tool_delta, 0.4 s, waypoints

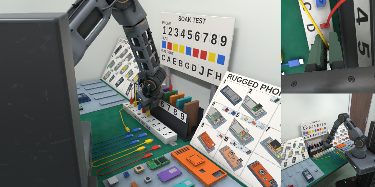R 29 426 863, -11 84 52, 83 -21 51, 8. Base. Camera 1307, 0 39 92, 100 0 0

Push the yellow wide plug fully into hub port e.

R494499513500500500501 B500500500
